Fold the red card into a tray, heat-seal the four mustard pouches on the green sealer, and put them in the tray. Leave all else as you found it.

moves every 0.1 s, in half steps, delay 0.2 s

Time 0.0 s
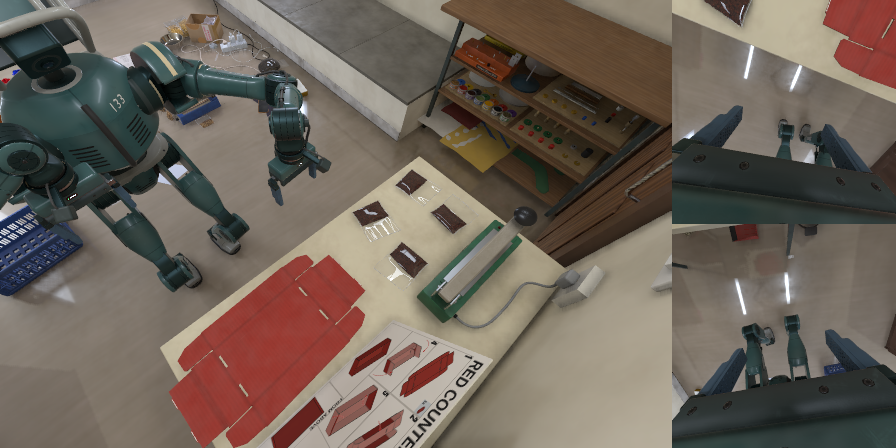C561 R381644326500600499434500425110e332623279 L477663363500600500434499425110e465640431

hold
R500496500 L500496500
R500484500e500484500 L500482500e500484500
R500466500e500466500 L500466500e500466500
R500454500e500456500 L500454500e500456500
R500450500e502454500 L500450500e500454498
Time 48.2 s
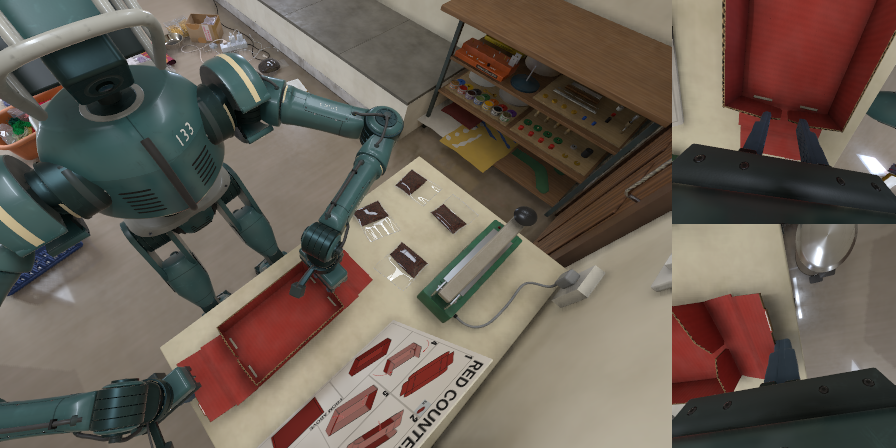C561 R430685245507600507427510433000e351633237 L496683307501600499432501573037e528623375

R550468543511500488532
R547484541
R545494538502500498532
R538506533494500507500
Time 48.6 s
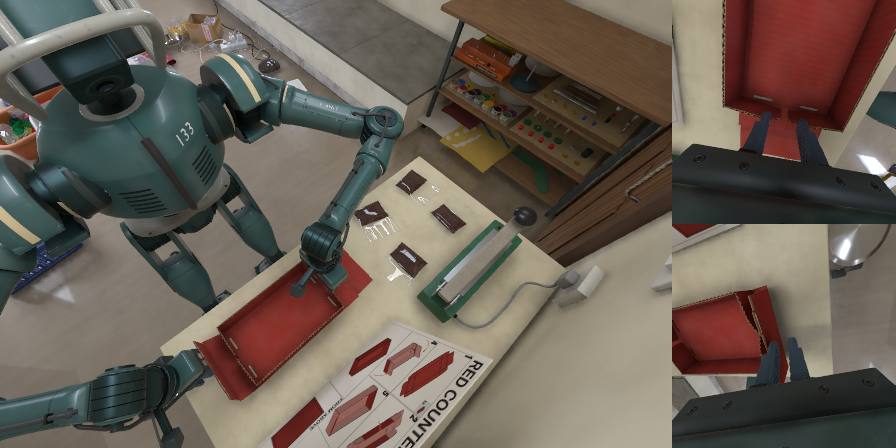C561 R440673255518597516429524434018e357632236 L496683307501600499432501573037e528623375

R531512525487500514500
R526518522484500517500
R521520517484500517500
R514522513484500517500
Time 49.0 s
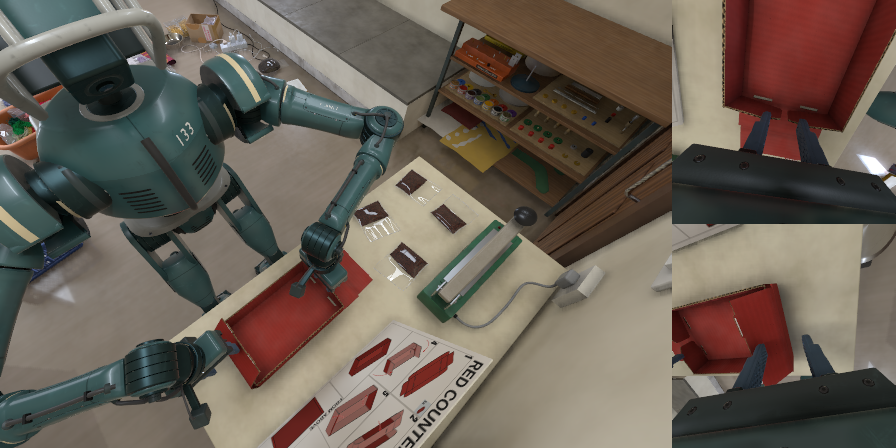C561 R448673262514598513428519433050e369634235 L496683307501600499432501573037e528623375

R510520508486500516500
R505514505492500510500
hold
hold
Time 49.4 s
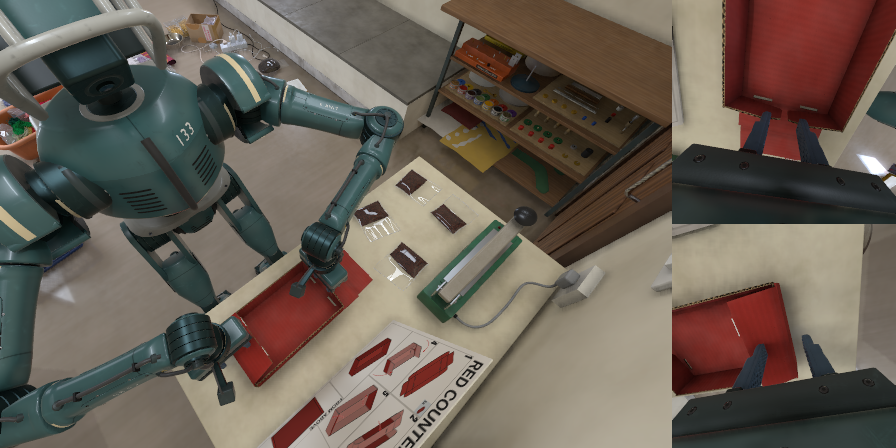C561 R452677265502600501426502432049e381635236 L496683307501600499432501573037e528623375

R503514503
R505528505
R505538505
R505542505
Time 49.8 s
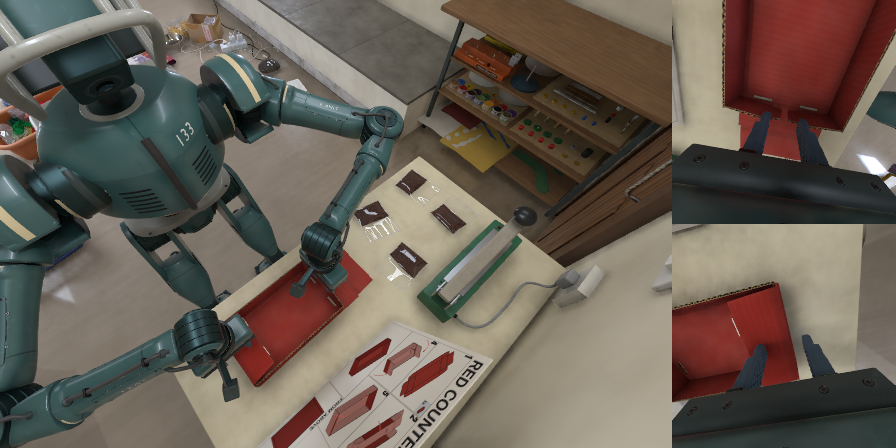C561 R452678266501600500426500433049e383635237 L496683307501600499432501574037e528623375

R505546503
R504546501500500502487
R499534496
R495518493500500500479
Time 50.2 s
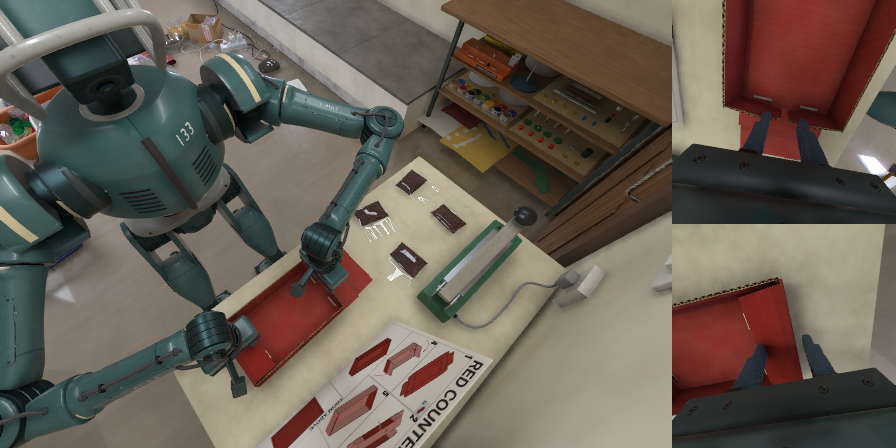C561 R453686267501600500426500432050e383639238 L497683307501600499432501574037e528623375

R494506491500500500500
R493502492500500500490
R494500491500500500490
R492498490500500502490
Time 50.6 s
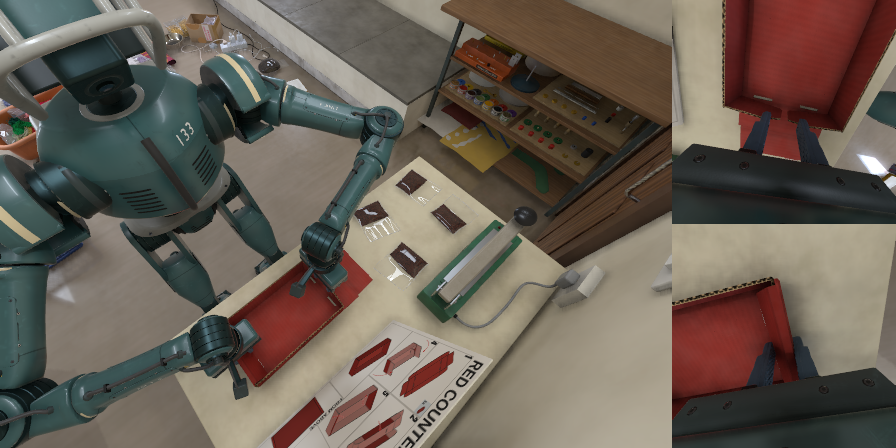C561 R452691266500600500427500432025e382641238 L497683307501600499432501574037e528623375

R492498490499500504490
R493498492497500503490
R495496493497500503491 L498516502
R497494495497500503492
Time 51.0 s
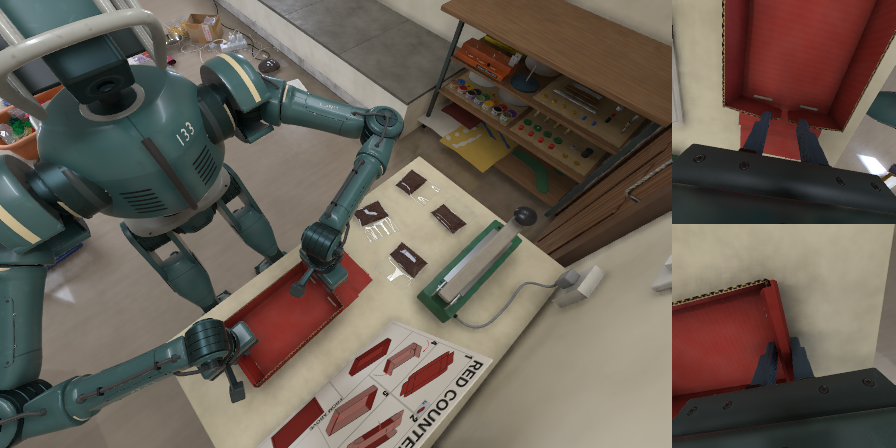C561 R451690265502600502427502432018e380640238 L497683307501600499432501573037e528623375

R499494496
R500494498
R500494498
R500496498500500500497
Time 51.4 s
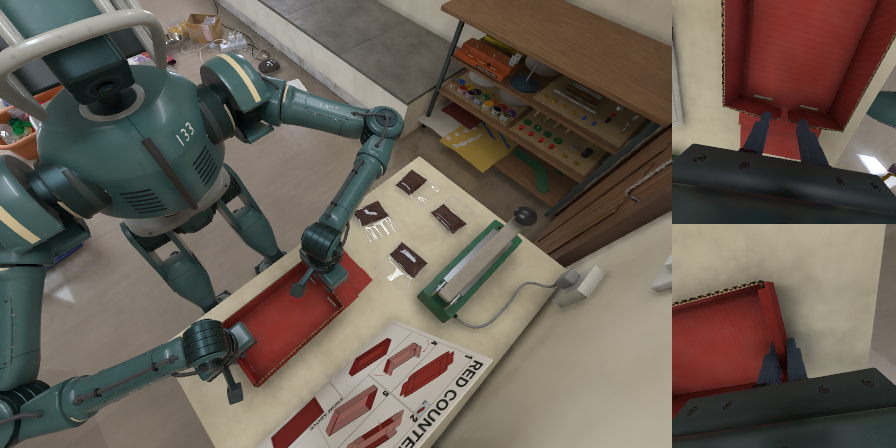C561 R451689265500600501426501432009e380640238 L497683307501600499432501573037e528623375

hold
hold
R500508498
R502516498
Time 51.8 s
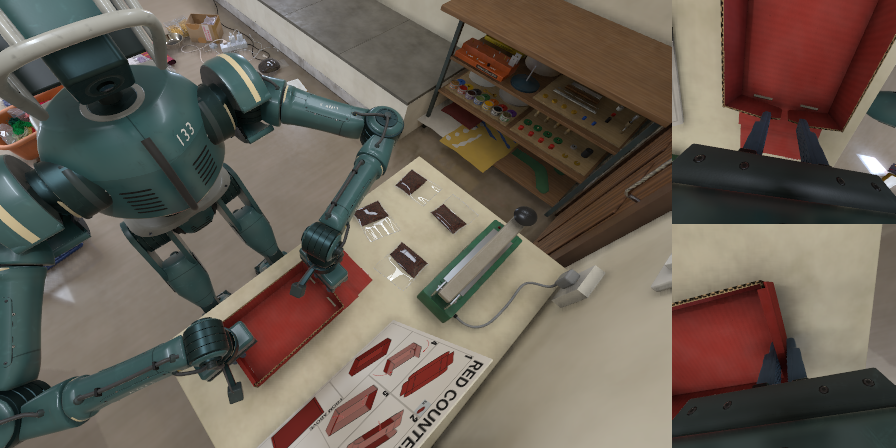C561 R451688265500600500426500432009e380639238 L497683307501600499432501573037e528623375

R502520500e498500500
R502520500e498500500
R502524500
R502528500
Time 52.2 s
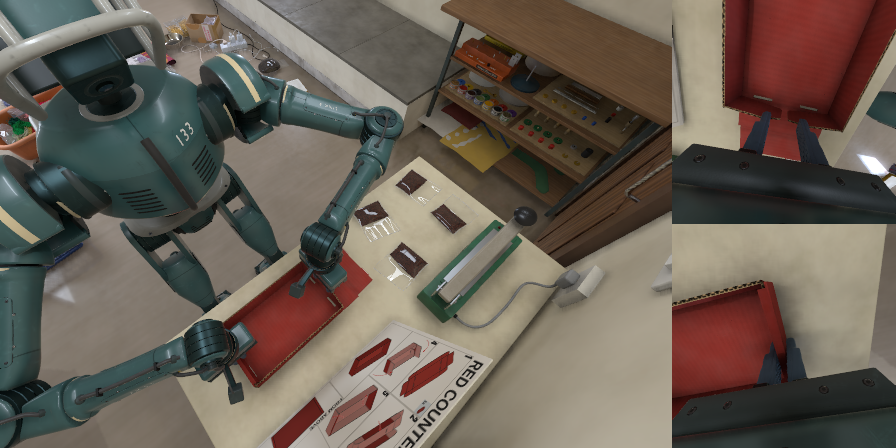C561 R451690265500600500426500432009e380639238 L496683307501600499432501574037e528623375

R502530500502498502504
R502530500502500500500
R500526502
R500520502
